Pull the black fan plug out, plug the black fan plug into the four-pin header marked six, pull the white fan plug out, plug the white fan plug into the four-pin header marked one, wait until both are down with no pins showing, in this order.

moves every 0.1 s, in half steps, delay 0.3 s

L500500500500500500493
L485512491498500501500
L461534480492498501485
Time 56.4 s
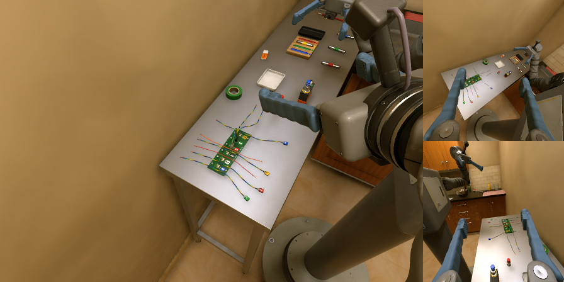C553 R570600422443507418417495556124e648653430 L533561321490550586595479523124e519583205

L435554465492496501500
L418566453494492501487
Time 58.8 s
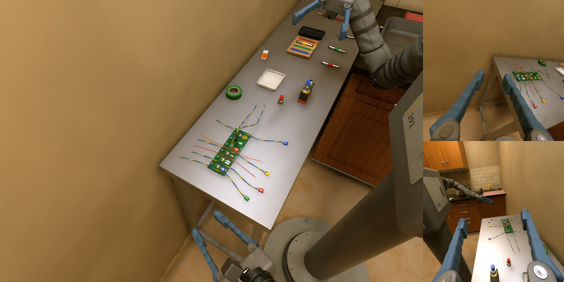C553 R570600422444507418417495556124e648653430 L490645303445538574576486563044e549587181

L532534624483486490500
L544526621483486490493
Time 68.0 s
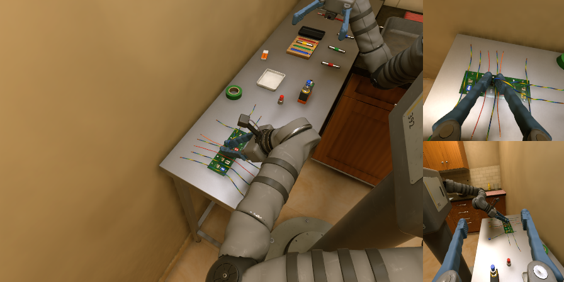C553 R570600422443507418417495556124e648653430 L503662363438568539553500585009e505615264

L500502500
L500506500
L500508500
L500510500
L502510499
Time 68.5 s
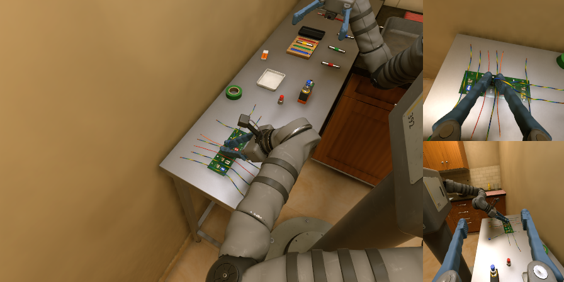C553 R570600422443507418417495556124e648653430 L503662363438568539553500585009e505615264

L502512499
L502514499
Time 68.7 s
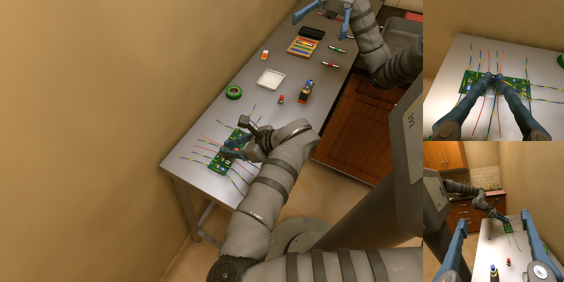C553 R570600422443507418418495556124e648653430 L503662363438568539553500585009e505616264

L502514499
L502514499
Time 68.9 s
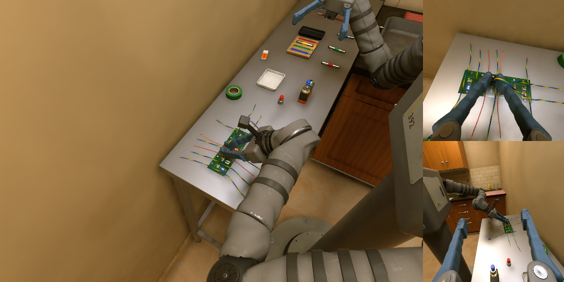C553 R570600422443507418418495556124e648653430 L503663363438568539553500585009e505616264

hold
L502512499
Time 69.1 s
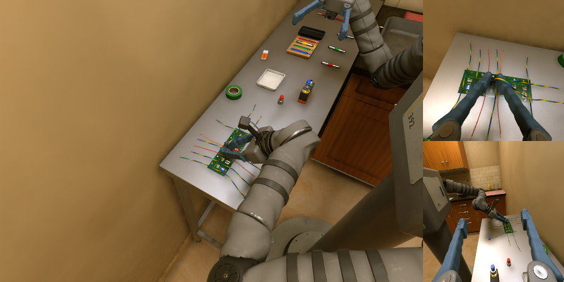C553 R570600422443507418417495556124e648653430 L503663363438567539553500585009e505616264

hold
hold
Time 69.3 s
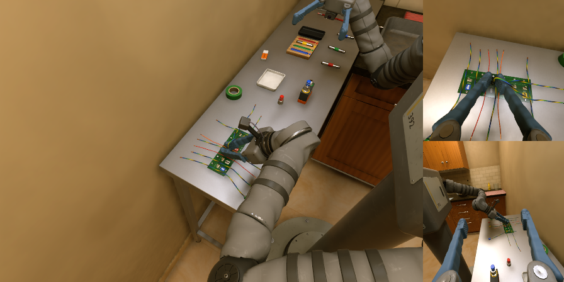C553 R570600422443507418417495556124e648653430 L503664363438567539553500585009e506616264

L500504500499500498510
L499500498499500498504
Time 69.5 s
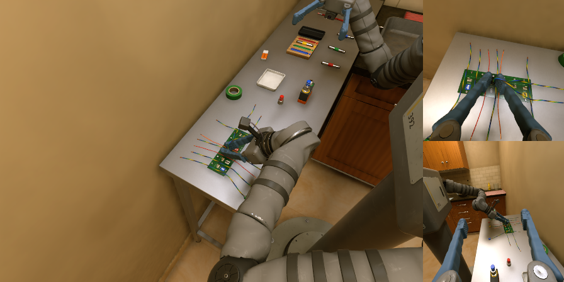C553 R570600422443507418417495556124e648653430 L504664363438567539553500585009e506616264

L499498498
hold
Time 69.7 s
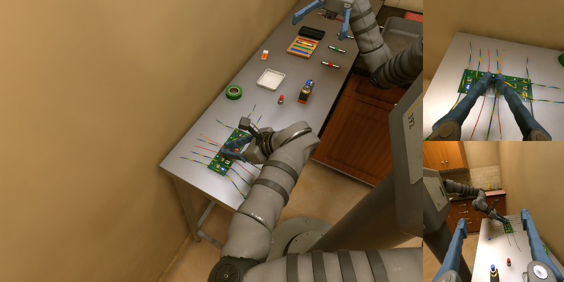C553 R570600422443507418418495556124e648653430 L504664363438567539553500585009e506616264

hold
hold
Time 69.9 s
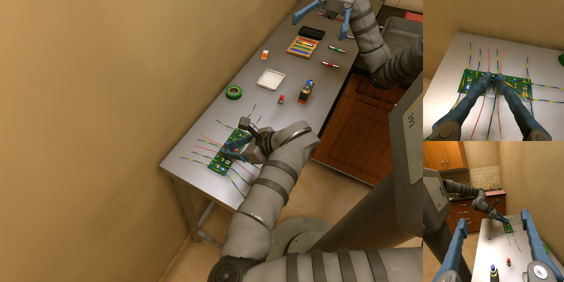C553 R570600422443507418418495556124e648653430 L504664363438568539553500585009e505616263

hold
hold
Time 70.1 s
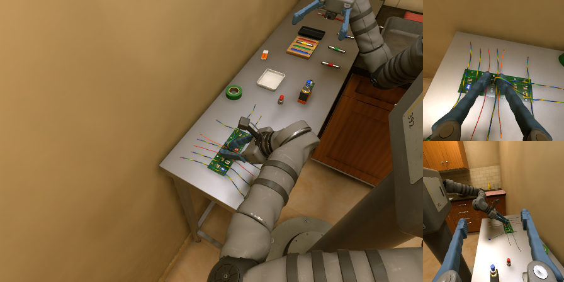C553 R570600422443507418417495556124e648653430 L503664363438568539553500585015e505616263

hold
L499490503
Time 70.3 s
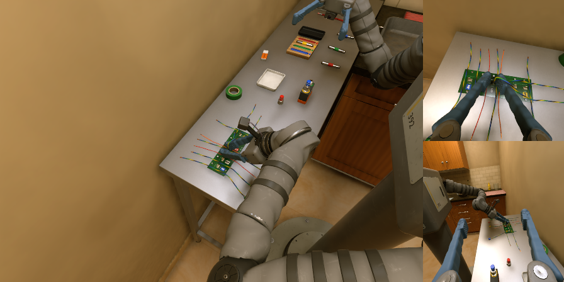C553 R570600422443507418417495556124e648653430 L503664363438568539553500585013e505616263

L497484503
L497482503
L499488503
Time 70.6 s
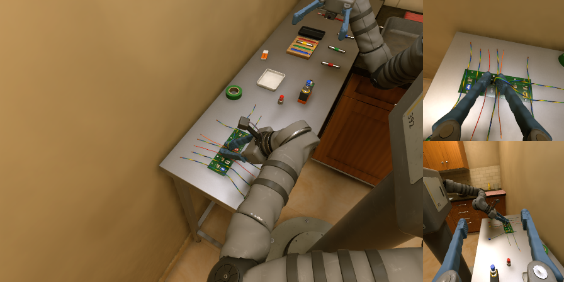C553 R570600422443507418417495556124e648653430 L503663363438568539553500585013e505616263

L498494501
hold
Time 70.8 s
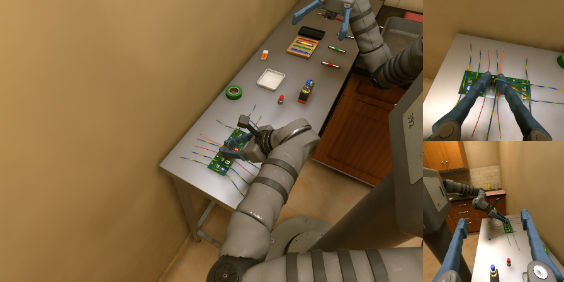C553 R570600422443507418417495556124e648653430 L503662363438568539553499585013e505615264

hold
L500500500500500500487
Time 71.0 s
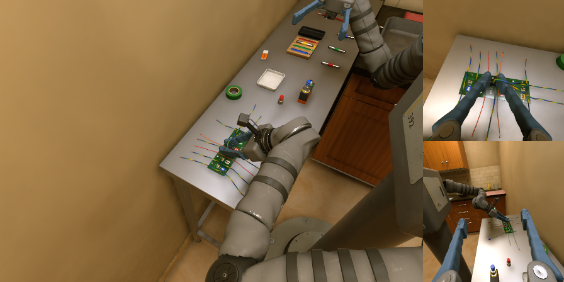C553 R570600422443507418417495556124e648653430 L503661364438568539553499585013e505615264

hold
hold
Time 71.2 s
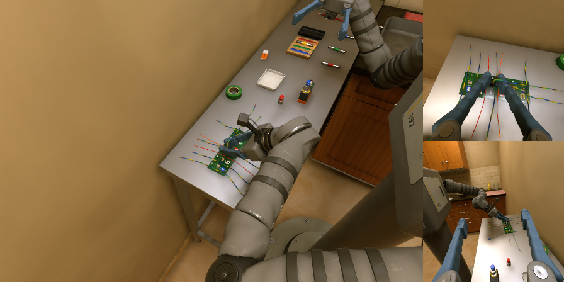C553 R570600422443507418417495556124e648653430 L503661364438568539553500585013e505615264

hold
hold
hold
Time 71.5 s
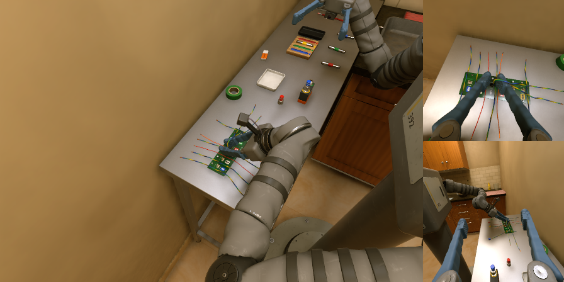C553 R570600422443507418417495556124e648653430 L503661364438568539553500585012e505615264

hold
hold
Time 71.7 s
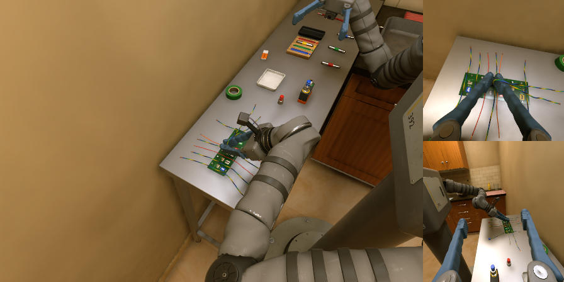C553 R570600422443507418417495556124e648653430 L503660364438568539553499585001e505614264

hold
L500510500
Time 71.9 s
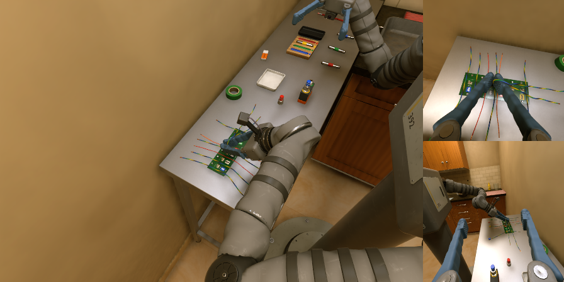C553 R570600422443507418417495556124e648653430 L503660364438568539553499585001e505614264

hold
L501512497
L501514497
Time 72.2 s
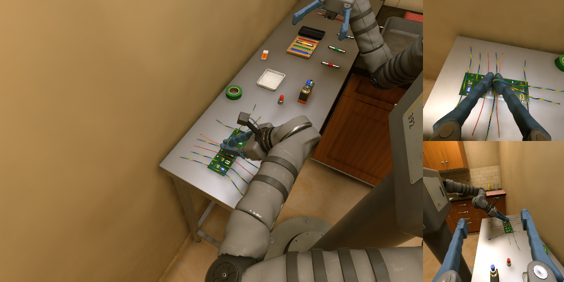C553 R570600422443507418417495556124e648653430 L503660364438568539553499585001e505614264

L501516497
hold
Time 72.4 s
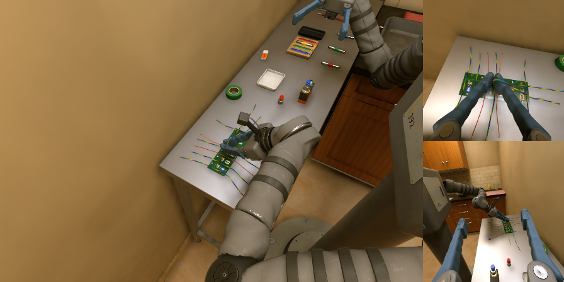C553 R570600422443507418418495556124e648653430 L503660364438568539553499585001e505614264

L501516497497500499500
hold
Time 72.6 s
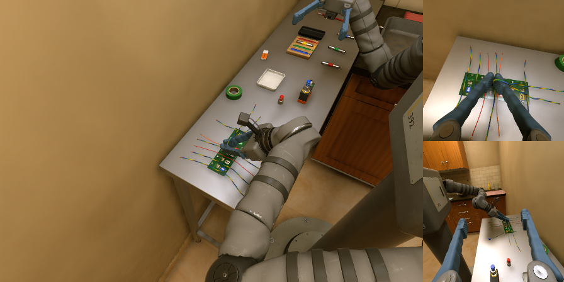C553 R570600422443507418418495556124e648653430 L503660364438567540553499585001e505615264

hold
L502504499499500498510
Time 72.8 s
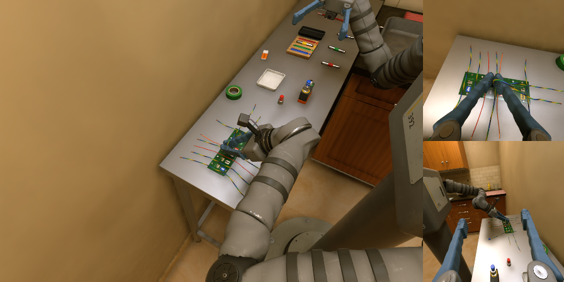C553 R570600422443507418418495556124e648653430 L503661364438568539553500585001e505615264

L500500500499500498507
hold
L500500500
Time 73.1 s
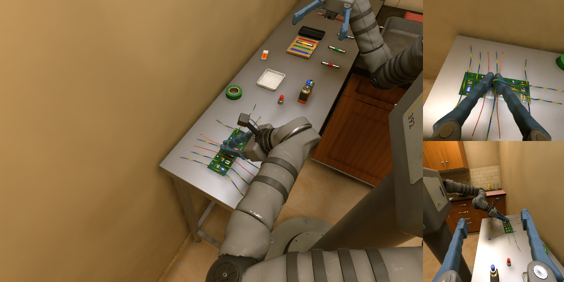C553 R570600422443507418417495556124e648653430 L503661364438568539553500585001e505615264

hold
hold
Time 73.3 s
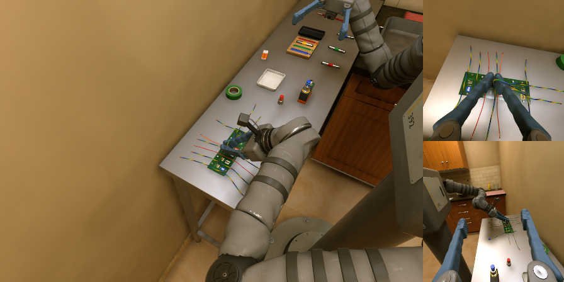C553 R570600422443507418417495556124e648653430 L503661364438568539553500585009e505615264

hold
hold
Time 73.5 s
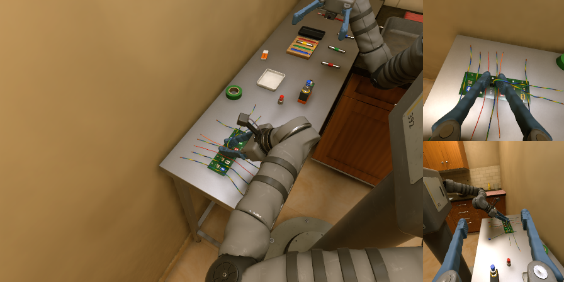C553 R570600422443507418417495556124e648653430 L503661364438568539553500585013e505615264

L510508493
L524516485
L540518483
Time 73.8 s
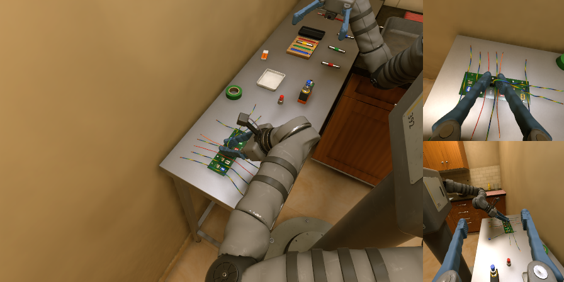C553 R570600422443507418418495556124e648653430 L503661364438568539553500585013e505615264

L550514489
L542508512
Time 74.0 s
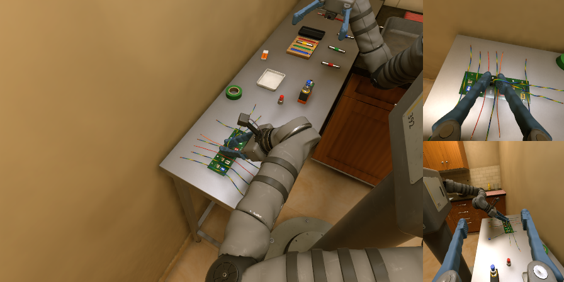C553 R570600422443507418418495556124e648653430 L504662363438568539553500585013e505616264

L528506534e507510547
L501504539
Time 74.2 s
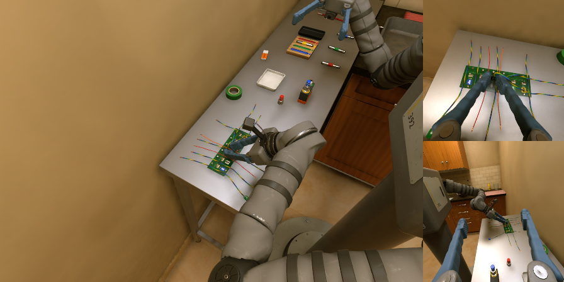C553 R570600422443507418417495556124e648653430 L509663361438568539553500585013e506618264

L482502534
L473502523
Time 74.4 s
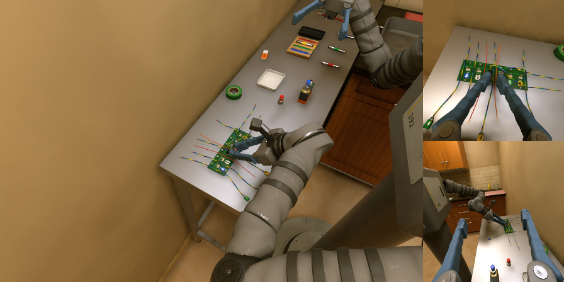C553 R570600422444507418417495556124e648653430 L512664363438568539553500585013e507620267

L475500517
L483500512
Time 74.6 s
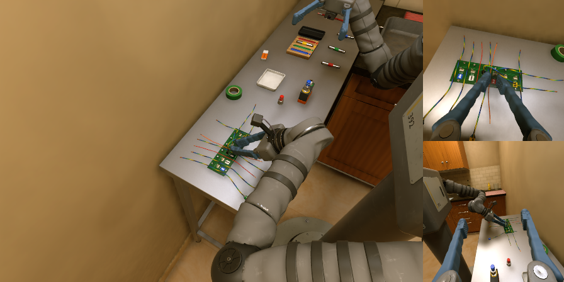C553 R570600422444507418417495556124e648653430 L511664367438568539553500585013e507619271

hold
hold
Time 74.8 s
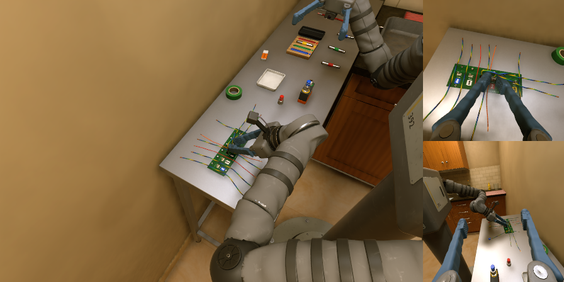C553 R570600422444507418417495556124e648653430 L508664368438568539553500585013e507618271

hold
hold
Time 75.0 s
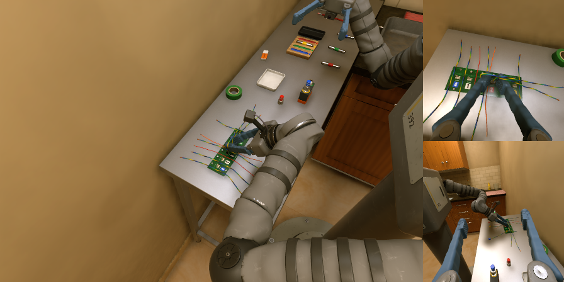C553 R570600422443507418417495556124e648653430 L507664369438568539553500585013e506617271

L500500500500500500487
hold
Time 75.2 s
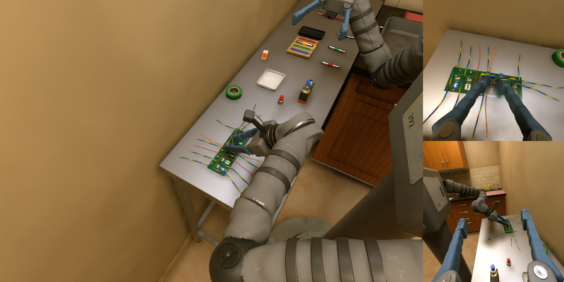C553 R570600422443507418418495556124e648653430 L507664369438568539553500585013e506617271

hold
hold
hold
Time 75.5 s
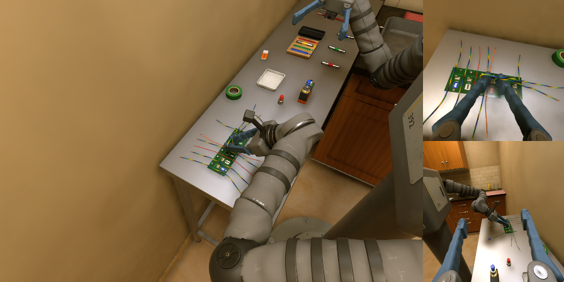C553 R570600422443507418417495556124e648653430 L507664369438568539553500585013e506617271

hold
hold
hold
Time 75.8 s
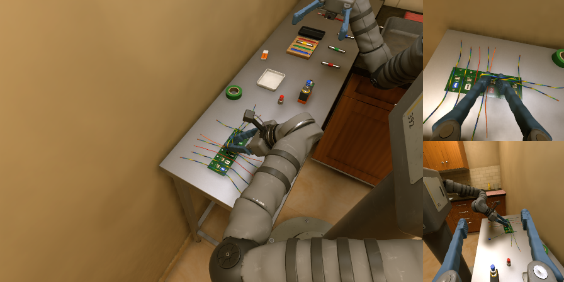C553 R570600422443507418417495556124e648653430 L507664369438568539553500585009e506617271

hold
hold
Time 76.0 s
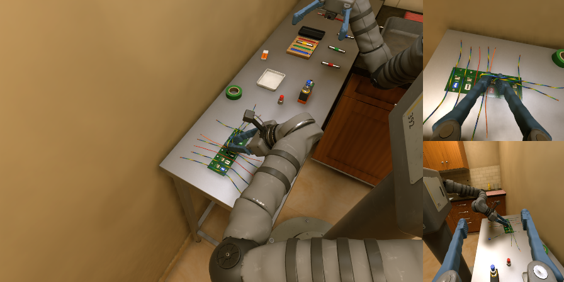C553 R570600422443507418418495556124e648653430 L507664369438568539553500585009e506617271

L502496499
L500492500
L500490500
L500488500
L500488500
L500488500
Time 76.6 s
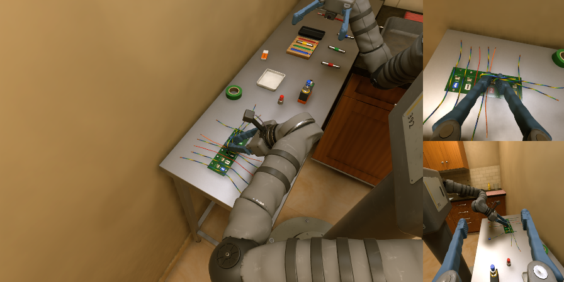C553 R570600422443507418418495556124e648653430 L507664369438569539553500585009e506617271

L502490499
L502494499
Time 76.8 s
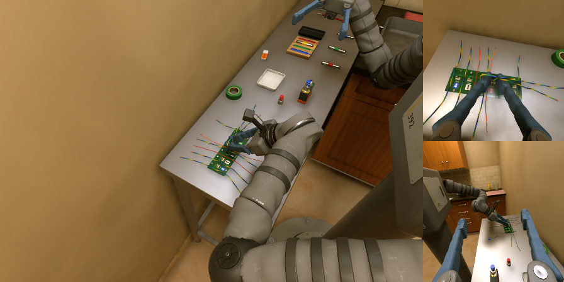C553 R570600422443507418417495556124e648653430 L507663369438568539553500585009e506617271

hold
hold
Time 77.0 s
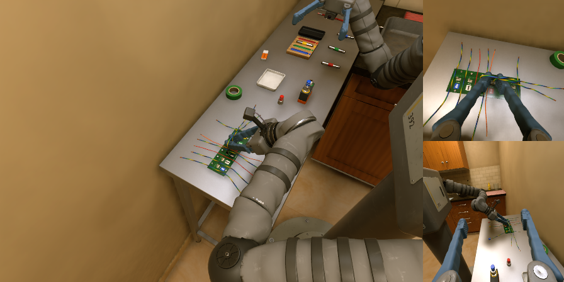C553 R570600422443507418417495556124e648653430 L507662369438568539553500585009e506616271

hold
L508502494
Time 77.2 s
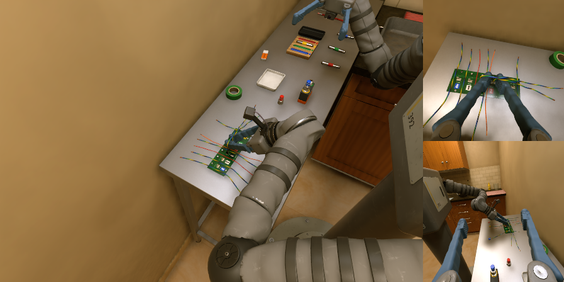C553 R570600422443507418417495556124e648653430 L507661369438568539553500585009e506616271

L519506488
L530510478
L534514472
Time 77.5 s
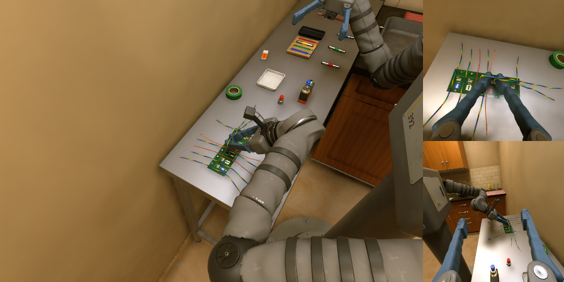C553 R570600422443507418418495556124e648653430 L507661369438568539553500585009e506616271

L515510459
L492506447
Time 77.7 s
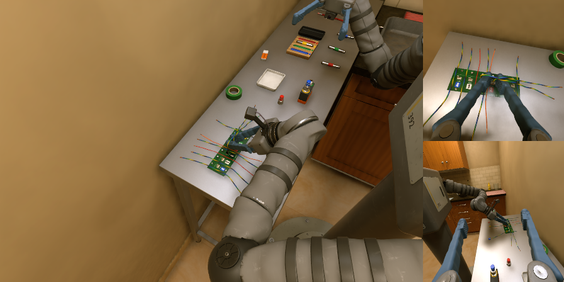C553 R570600422443507418417495556124e648653430 L509662368438568539553500585009e506617271

L469500439
L460498443
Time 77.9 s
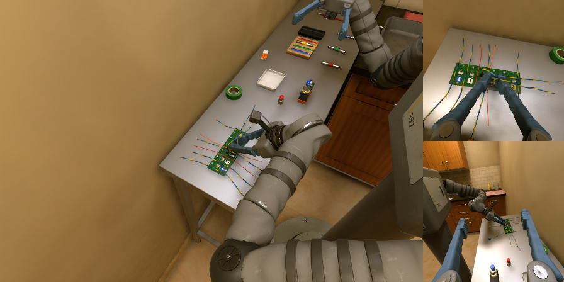C553 R570600422443507418418495556124e648653430 L512663365438568539553500585009e507619269

L453492468
L451488493
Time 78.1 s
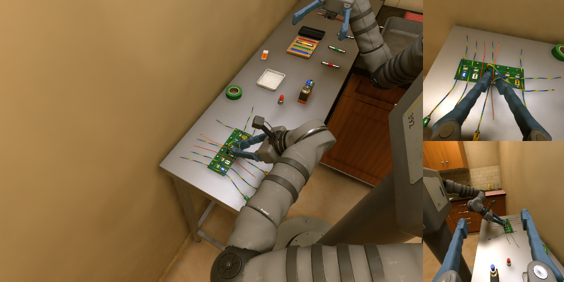C553 R570600422443507418418495556124e648653430 L511663360438568539553500585009e506618263

L457488512
L465494515
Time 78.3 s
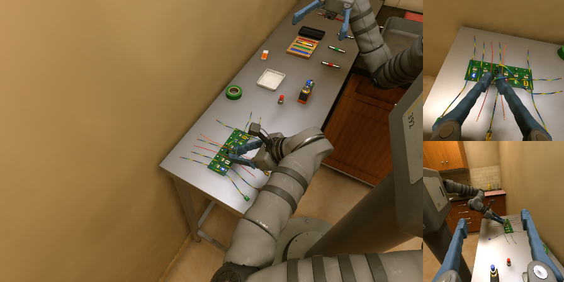C553 R570600422443507418418495556124e648653430 L507663356438568539553500585009e505616257

L479496511
L490498507
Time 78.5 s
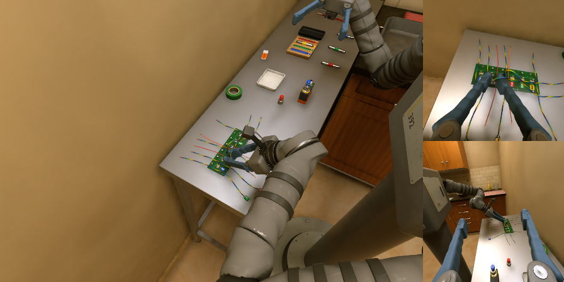C553 R570600422443507418418495556124e648653430 L503662356438568539553500585009e504613256

hold
hold
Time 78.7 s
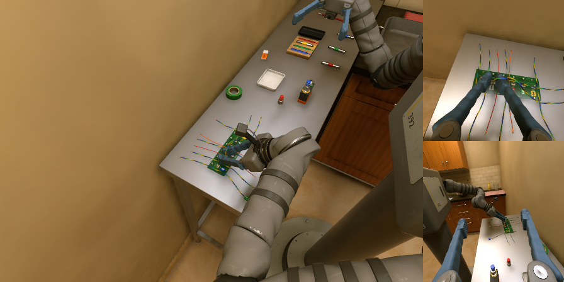C553 R570600422443507418418495556124e648653430 L500662357438568539553500585009e504612257

hold
L500504500
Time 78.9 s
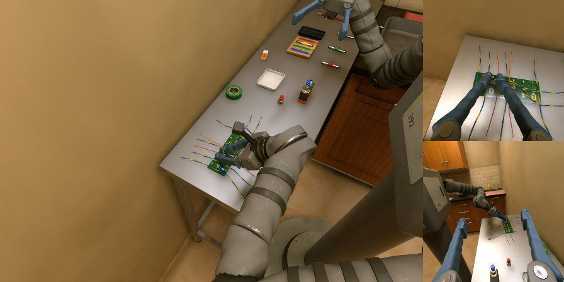C553 R570600422443507418417495556124e648653430 L500661357438568539553500585009e504612257

L500508500
L500512500
L502510499
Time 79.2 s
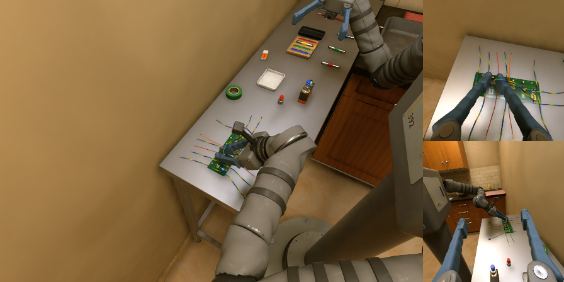C553 R570600422443507418417495556124e648653430 L500662357438568539553500585009e504612257

L502510499
L502512499
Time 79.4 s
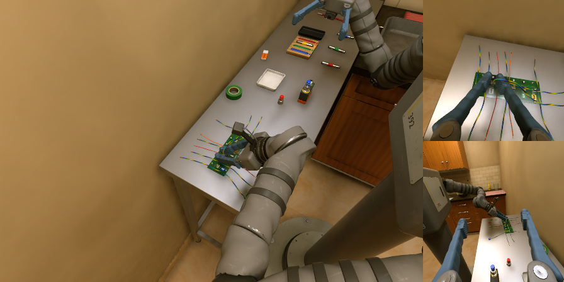C553 R570600422443507418417495556124e648653430 L500662357438568539553500585009e504613257

hold
hold
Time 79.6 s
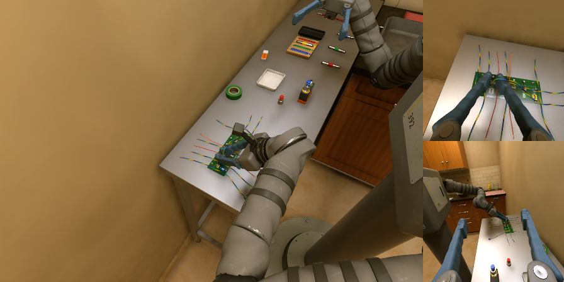C553 R570600422443507418418495556124e648653430 L500663357438568539553500585009e504613257

L502510499
hold
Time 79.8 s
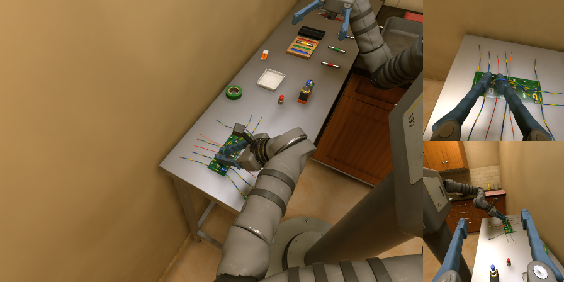C553 R570600422443507418417495556124e648653430 L500663357438568539553500585009e505613257

hold
L500504500499500498510
L500500500499500498504
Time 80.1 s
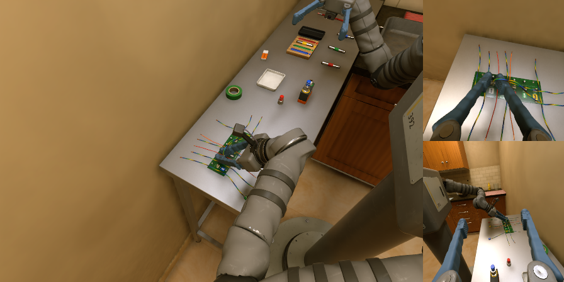C553 R570600422443507418418495556124e648653430 L500663357438568539553500585009e505613257

L500498500
hold
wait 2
